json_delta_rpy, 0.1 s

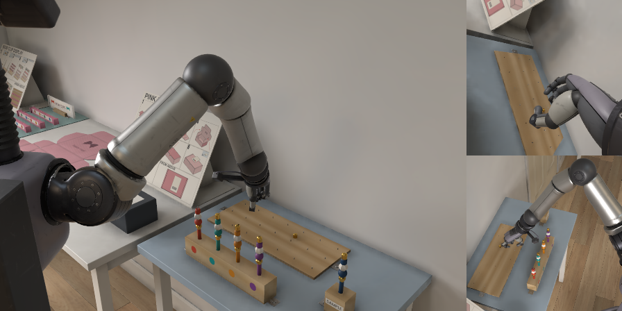R 450 -395 126, 0 0 -100, 99 -11 0, 17, tips 14 18 91, 14 60 91, 5 37 62, -8 34 55. Base. Camera -625 -527 764, 90 16 -41, 17 -99 -1

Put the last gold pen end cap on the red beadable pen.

{"arm": {"position": {"x": 7.3, "y": -14.9, "z": -10.9}, "rotation": {"roll": 0.3, "pitch": -0.1, "yaw": 0.5}, "grip": 0.22}}
